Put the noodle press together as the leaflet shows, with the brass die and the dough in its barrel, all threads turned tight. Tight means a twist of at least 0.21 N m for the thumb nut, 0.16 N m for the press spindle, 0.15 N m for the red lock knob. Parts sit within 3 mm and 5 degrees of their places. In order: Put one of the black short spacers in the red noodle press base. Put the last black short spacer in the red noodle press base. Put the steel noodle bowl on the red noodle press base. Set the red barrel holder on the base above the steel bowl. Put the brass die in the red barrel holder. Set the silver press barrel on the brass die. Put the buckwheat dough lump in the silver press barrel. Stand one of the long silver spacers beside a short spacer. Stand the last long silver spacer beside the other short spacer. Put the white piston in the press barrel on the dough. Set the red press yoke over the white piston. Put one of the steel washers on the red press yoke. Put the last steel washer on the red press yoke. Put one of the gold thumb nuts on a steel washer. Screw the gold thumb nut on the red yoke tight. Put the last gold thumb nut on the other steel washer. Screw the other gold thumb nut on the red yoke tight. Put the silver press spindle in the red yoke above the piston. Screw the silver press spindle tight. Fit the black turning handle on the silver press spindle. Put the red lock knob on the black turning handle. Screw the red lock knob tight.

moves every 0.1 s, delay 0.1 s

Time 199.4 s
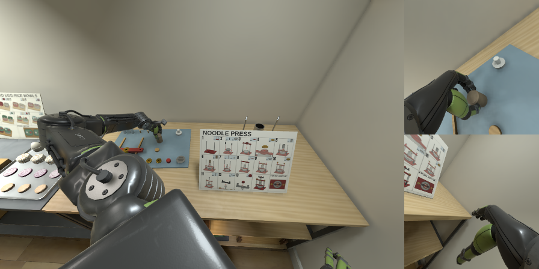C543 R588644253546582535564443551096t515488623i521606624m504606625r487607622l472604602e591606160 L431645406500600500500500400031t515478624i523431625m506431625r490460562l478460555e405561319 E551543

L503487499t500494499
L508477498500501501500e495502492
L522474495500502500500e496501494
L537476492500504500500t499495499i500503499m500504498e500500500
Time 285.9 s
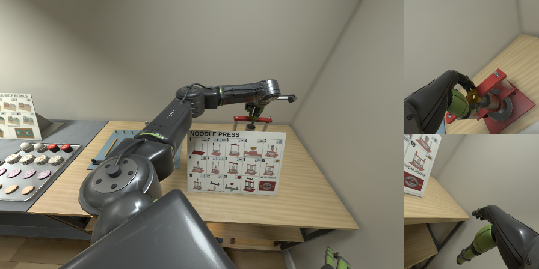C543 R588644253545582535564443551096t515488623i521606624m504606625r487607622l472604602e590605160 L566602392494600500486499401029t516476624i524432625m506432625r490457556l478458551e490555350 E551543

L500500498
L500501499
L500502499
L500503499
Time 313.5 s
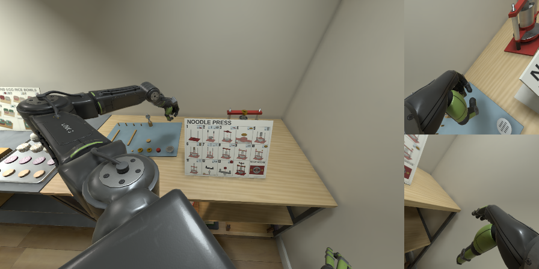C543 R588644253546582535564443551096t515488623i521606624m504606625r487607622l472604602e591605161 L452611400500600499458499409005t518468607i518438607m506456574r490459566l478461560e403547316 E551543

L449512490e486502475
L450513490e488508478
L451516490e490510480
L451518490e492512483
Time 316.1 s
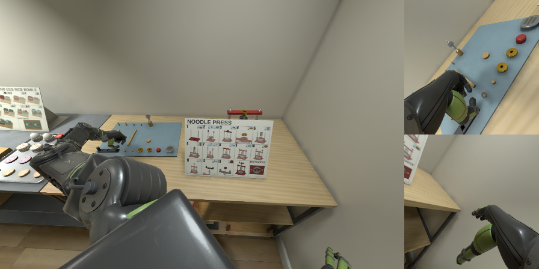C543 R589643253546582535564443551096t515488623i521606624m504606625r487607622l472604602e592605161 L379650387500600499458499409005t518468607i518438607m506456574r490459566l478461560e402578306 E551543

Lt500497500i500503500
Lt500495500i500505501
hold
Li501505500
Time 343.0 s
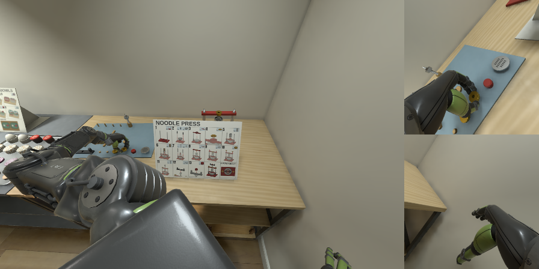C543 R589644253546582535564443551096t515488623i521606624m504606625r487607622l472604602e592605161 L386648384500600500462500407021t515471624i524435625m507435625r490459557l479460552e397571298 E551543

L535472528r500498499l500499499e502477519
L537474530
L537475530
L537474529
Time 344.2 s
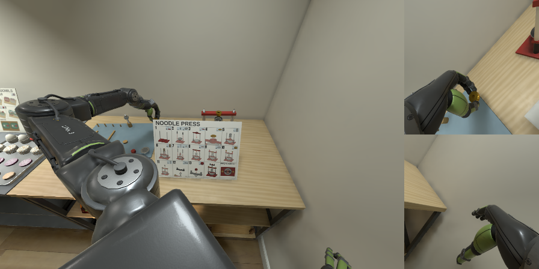C543 R588644253546582535564443551096t515488623i521606624m504606625r487607622l472604602e591605160 L436614412500600500471500404021t515471624i524435625m507435625r490458556l478459551e406548320 E551543

L548476497500491500500
L548476495500490500500
L548476494500490500500
L548477494500491500500
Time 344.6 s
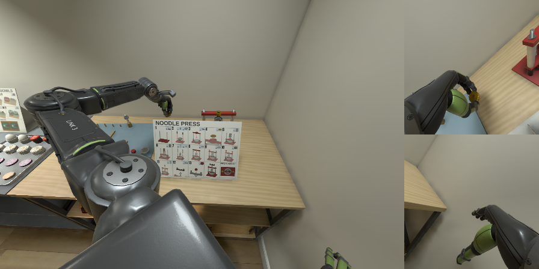C543 R588644253546582535564443551096t515488623i521606624m504606625r487607622l472604602e591605161 L459603411500600500487500401021t515471624i524435625m507435625r490458556l478459551e410548326 E551543

L548478494500491500500
L549479494500491499500
L550482496500491500500
L551484497500491500500
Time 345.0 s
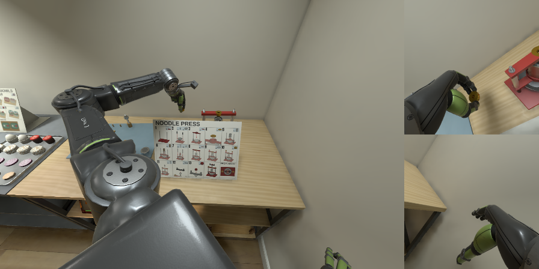C543 R588644253546582535564443551096t515488623i521606624m504606625r487607622l472604602e591605161 L477595409500600501499501400021t515471624i524435625m507435625r490458556l478459551e420551336 E551543

L551487498500492500500
L552490499500492500500
L552492500500493500500e548506525
L552494500500493500500
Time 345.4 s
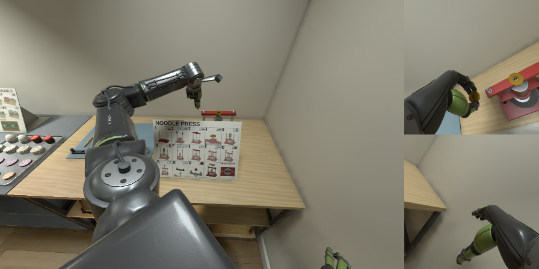C543 R588644253546582535564443551096t515488623i521606624m504606625r487607622l472604602e591605160 L500591409501600501511500401021t515471624i524435625m507435625r490458556l478459551e439556347 E551543

L551496501501493501500
L552500502501494501500
L552501503500494500500t502489497i498507498m500505499
L551501503500494500500
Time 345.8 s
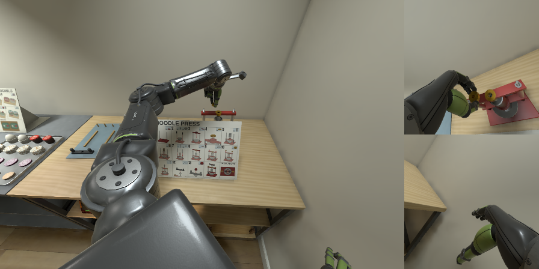C543 R588644253546582535564443551096t515488623i521606624m504606625r487607622l472604602e591605160 L525590410500600500523500403021t515471624i524435625m507434625r490458556l478459551e463557353 E551543

L549500503501494500500
L544501503501495500500
L530505501501496500500
L516509500
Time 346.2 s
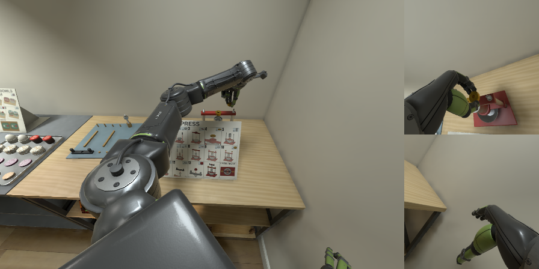C543 R588644253545582535564443551096t515488623i521606624m504606625r487607622l472604602e590605160 L542591412499600500529500404021t516471624i523435625m507435625r490458556l478459551e484557351 E551543

L505507499
hold
hold
hold
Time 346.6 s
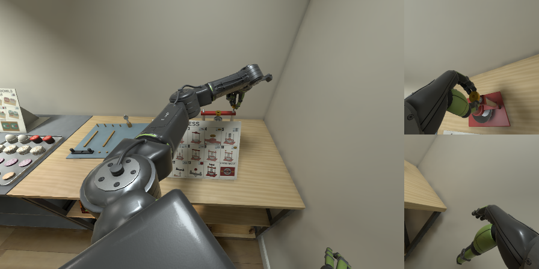C543 R588644253545582535564443551096t515488623i521606624m504606625r487607622l472604602e590605160 L545594412499600501530501405021t516471624i523435625m507435625r490458556l478459551e486558351 E551543

hold
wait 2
L499499498
hold
L499498498
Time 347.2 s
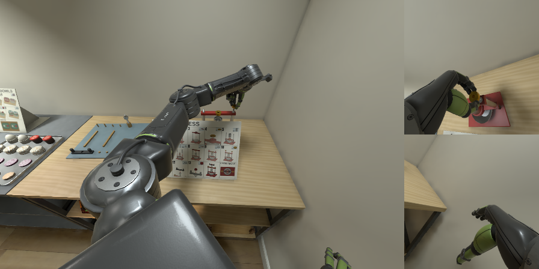C543 R588644253545582535564443551096t515488623i521606624m504606625r487607622l472604602e590605160 L545594412499600501530501405021t516471624i523435625m507435625r490458556l478459551e486558351 E551543

hold
Lt500489497
L499499498
L499502498
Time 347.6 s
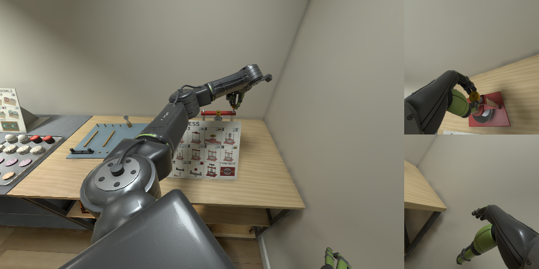C543 R588644253545582535564443551096t515488623i521606624m504606625r487607622l472604602e590605160 L545594411500600501530501405021t516471624i523435625m507435625r490458556l478459551e485558351 E551543

L498504499
L499504499
L499504499
L500504498
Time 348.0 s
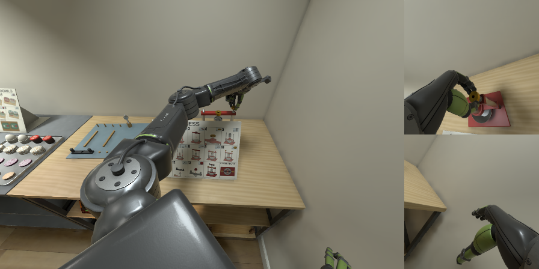C543 R588644253545582535564443551096t515488623i521606624m504606625r487607622l472604602e590605160 L544597412499600501530501405021t516471624i523435625m507435625r490458556l478459551e485559351 E551543

L499504498
L499503499
L499504499500499500500
L499504498
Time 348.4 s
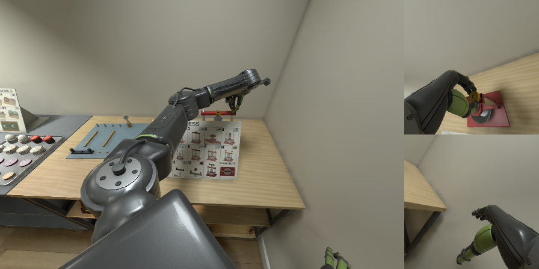C543 R588644253545582535564443551096t515488623i521606624m504606625r487607622l472604602e590605160 L544599412500600501531501405021t516471624i523435625m507435625r490458556l478459551e485560351 E551543

L499503498
hold
hold
L499501499500523500500t500486496i499509497m499506498e477498504
L499501499500547500500t500485496i499510497
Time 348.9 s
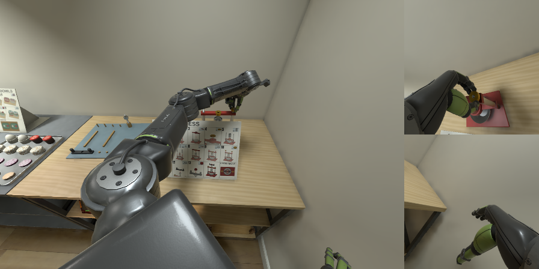C543 R588644253545582535564443551096t515488623i521606624m504606625r487607622l472604602e590605161 L545599412500600501527501404021t516471624i523435625m507435625r490458556l478459551e481560352 E551543

L498501498499555500500m500507498
L498501499500555500500
L498500499500551499500e473498499
L498500499500546499500
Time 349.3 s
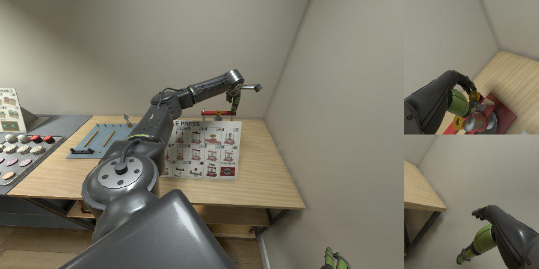C543 R588644253545582535564443551096t515488623i521606624m504606625r487607622l472604602e591605160 L545599412500600501442501418020t516470624i524435625m506435625r490458556l478459551e466561353 E551543

L498501499500543499500t500492498i499505499m500504499
L498501499500542500500t500499500i500501500m500501500
L498501500500540500500t500502500i500498500m500498500
L499501499500517499500t499504500i500497500m500496500
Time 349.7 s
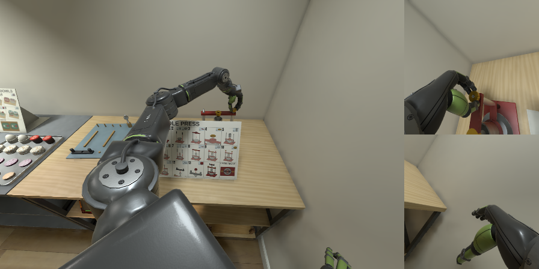C543 R588644253545582535564443551096t515488623i521606624m504606625r487607622l472604602e591605161 L545599412501600500408501461022t516471624i524434626m506434626r490458556l478459551e470561353 E551543

L499500498500484499500t499503500
L499498498501465500500m500498500
L500497497501459500500
L501497497500458500500e501506499
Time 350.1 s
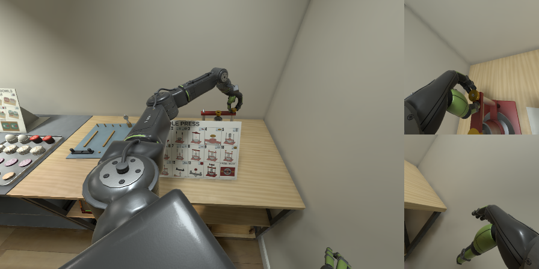C543 R588644253546582535564443551096t515488623i521606624m504606625r487607622l472604602e591605160 L544600412501600501420501440029t516474624i524431626m506430625r490458556l478459551e464561352 E551543

L502499498499455500500e514515498
L502500499499450500500
L501499499500446500500t499496500i500505500m500505500r500502510l501502509
L501498499500444501500
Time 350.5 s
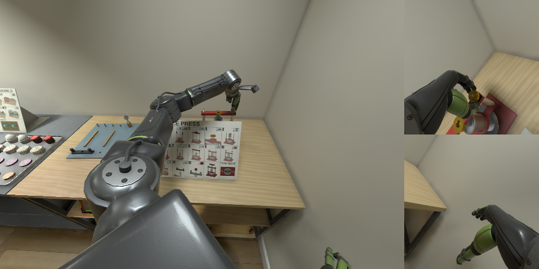C543 R588644253545582535564443551096t515488623i521606624m504606625r487607622l472604602e590605160 L544600412501600501489501401027t515474624i524432626m506432625r490459559l479460553e474565352 E551543

L500498498500465501500t500499500i499502500m500501500l500501506
L500498497500508501500t502493499i499502499m500501499r500500501
L498499499500542500500t502487497i499505498m500504498r500500497l500500497
L497499499500554500500t501488497m500505498
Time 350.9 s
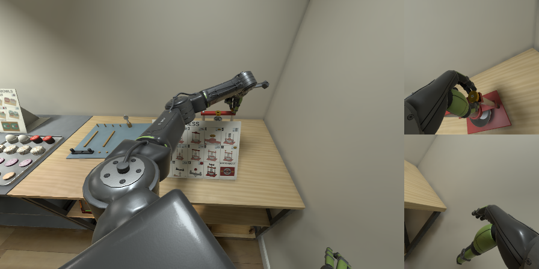C543 R588644253545582535564443551096t515488623i521606624m504606625r487607622l472604602e590605161 L544600412500600501500501400023t515472624i524434625m506434625r490460565l478461559e473566352 E551543

L498498499500554499500t499488496i499506498m500505498r500500497l501499497e469496501
L499498500500549499500t499487496i499508498m500506498r500500497l501499498
L499498500500545499500t499489497i499507498m500505498
L499498499500544499500t500496499i500503499m500502499r500500501l500501500
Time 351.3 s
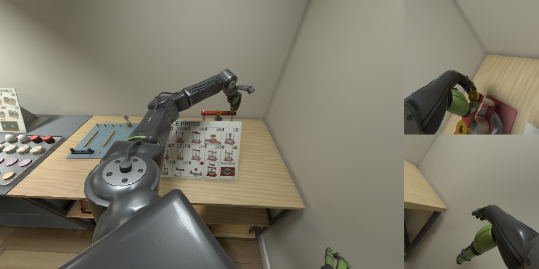C543 R588644253545582535564443551096t515488623i521606624m504606625r487607622l472604602e591605160 L544600412500600500425500434021t516470624i524434625m507435625r490460561l479460555e466565352 E551543

L499498500500543499500t500501500i500499500m500499500l500501501
L499498499500530499500t500503500i500497500m500497500
L500498498500497499500t500504500m500497500l500500501
L500498497500470500500
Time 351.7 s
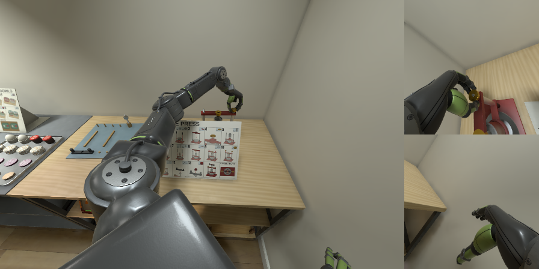C543 R588644253545582535564443551096t515488623i521606624m504606625r487607622l472604602e590605160 L544600412501600500405501468025t516472624i524431625m507433625r490460562l479461556e469565352 E551543

L500498497500459500500r500500501l500500501
L501498497500455500500t500502500m500499500r500500502l500500502e500510498
L502499498500452500500r500500502e514517497
L502500499500449500500
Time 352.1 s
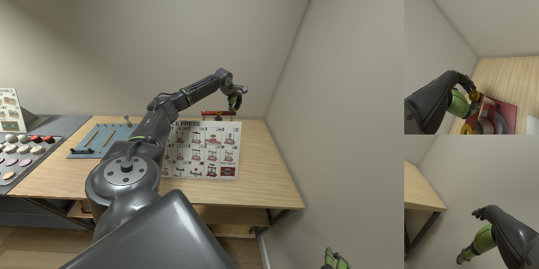C543 R588644253545582535564443551096t515488623i521606624m504606625r487607622l472604602e591605161 L545600412500600501449501414030t516475624i524430625m507431625r490460564l478461558e468569352 E551543

L501499499500446500500t499497500m500504500r500500502l501500501
L501497499500444500500i500499500
L500498498500461501500m500504500
L500499497500504501500t500499500i500501500m500499500
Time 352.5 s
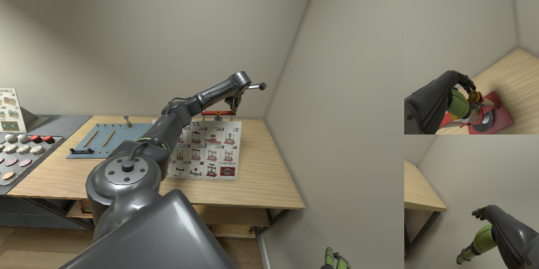C543 R588644253546582535564443551096t515488623i521606624m504606625r487607622l472604602e590605160 L545600412501600501516501401027t515474624i524430625m507434625r490460566l479461559e483569350 E551543

L499499498500540501500t501495499i499504499m500502499r500500499l500500499
L497498499500553500500t501489498i499507499m499505498r500500497l500500497
L497498499500554499500t501485496i499508499m499508498
L499498499500550499500r500500497l501500497e478494501
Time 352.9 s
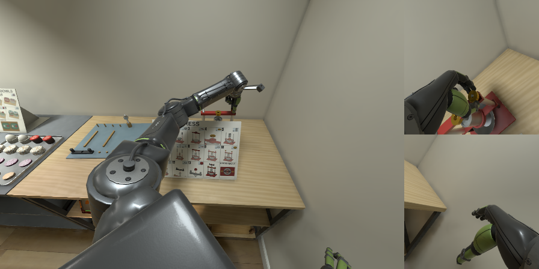C543 R588644253545582535564443551096t515488623i521606624m504606625r487607622l472604602e591605160 L544600412500600501453501412021t517470624i523433625m506435624r490460563l479461557e469570351 E551543

L500498499500546499500t499489497i499508498m500506498
L500498499500545499500t500496499i500503499m500502499r500500499l500499500
L500498499500545499500t500501500i500499500m500499500r500500502l500500501
L500498499500531499500t500503500i500497500m500497500
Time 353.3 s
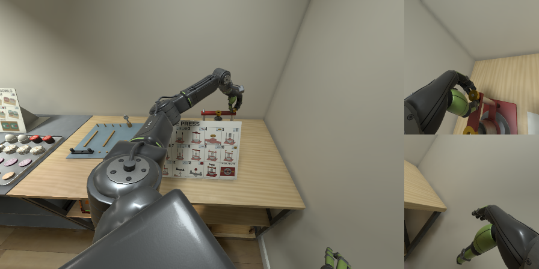C543 R588644253545582535564443551096t515488623i521606624m504606625r487607622l472604602e591605160 L544600412500600500411500453021t517470624i523432625m506435625r490460562l479460556e470568351 E551543

L500498498500496499500i500498500r500500501
L500499497500468500500t500501500
L500499497500456500500i500501500e491516496
L501498498500452500500t500501500m500499500r500500501l500500501e507520495
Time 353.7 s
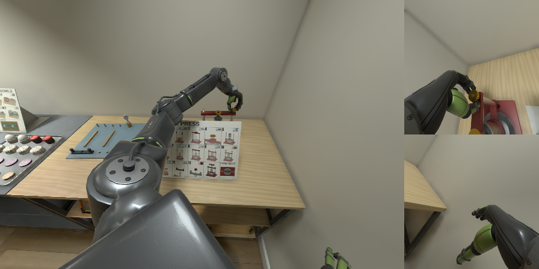C543 R588644253546582535564443551096t515488623i521606624m504606625r487607622l472604602e590605160 L544600412500600500419501442026t517473624i523430625m506432625r491460563l479461556e468571351 E551543

L502499499500449500500t499502500l500500502
L501499499500446501500t498501501m501500501r499500502l500500503
L501498499500444501500t499498501i500505500m501504501
L501498498500444501500t499497500r500500501
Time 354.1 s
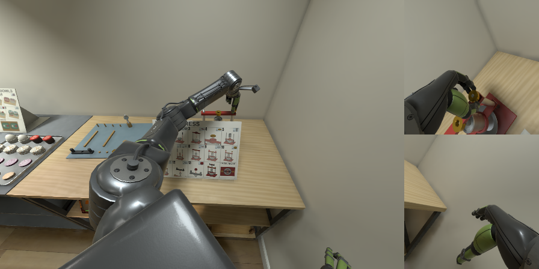C543 R588644253545582535564443551096t515488623i521606624m504606625r487607622l472604602e591605160 L544600412501600501483501401027t515474624i523431625m506432625r490460565l479461559e479574350 E551543

L500498498501473501500t500499500i500499500m500501500
L500498498501518501500t501494498i500501499m500502498l500500499
L498499498500547500500t501488497i499504498m499505497r500500497l500500497
L496499499499555500500t501485496i499506498m499507497
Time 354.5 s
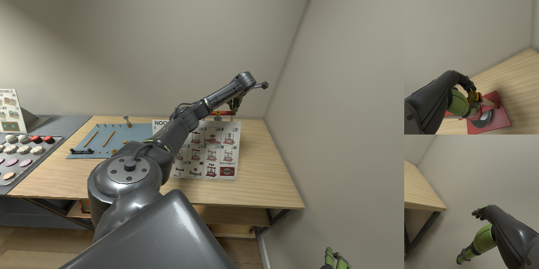C543 R588644253545582535564443551096t515488623i521606624m504606625r487607622l472604602e590605160 L544600412500600501496501400022t516471624i524434625m506434625r490460566l479461559e476575350 E551543

L497498500500553500500t499485496i499506499m500507498r500500497l501499497
L498498500500549499500t498487496r500500497e481492502
L499498500500547499500t498491497i500505499m500505498r500500499
L498498500500546499500t500498499i500501499m500501499r500500501l500501501e507489503
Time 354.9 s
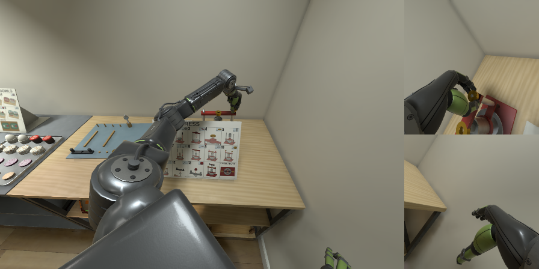C543 R588644253545582535564443551096t515488623i521606624m504606625r487607622l472604602e590605161 L544600412500600500427500431020t517469624i523434625m506434625r490460561l479460555e469572351 E551543

L499498501500543499500t500502500i500498500m499499500
L499498500501518499500t500503500i500497500m500498500
L500498498501483500500t499502500
L499499497500462500500i500501500e489518496
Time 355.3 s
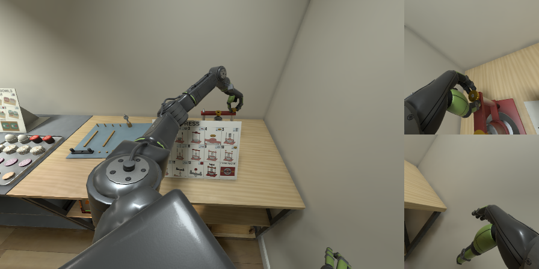C543 R588644253545582535564443551096t515488623i521606624m504606625r487607622l472604602e590605160 L544600412501600501407501464025t518472624i524432625m506432625r490460563l479461557e470570351 E551543

L501499497499453500500m500499500e506527492
L501499498499448500500
L501499499500446500500i499503499
L501498499501445501500t497498500i500499500m500504500r500500503l500500503
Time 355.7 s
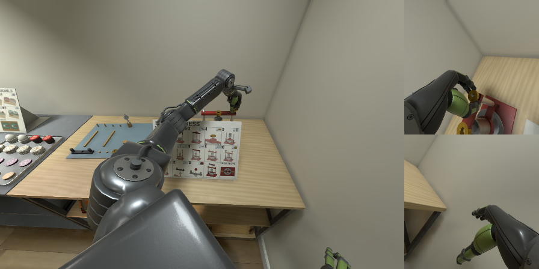C543 R588644253545582535564443551096t515488623i521606624m504606625r487607622l472604602e591605160 L544600412501600500454501411026t518473624i524432625m506431625r490460563l479461557e475578349 E551543

L501498499500444501500
L501498499500455501500t498502500m500502500
L501498498500495501500t500495499i500502500m500500499r500499500
L499498498500534501500t502488497i499505499m500503498r500500497l500500497
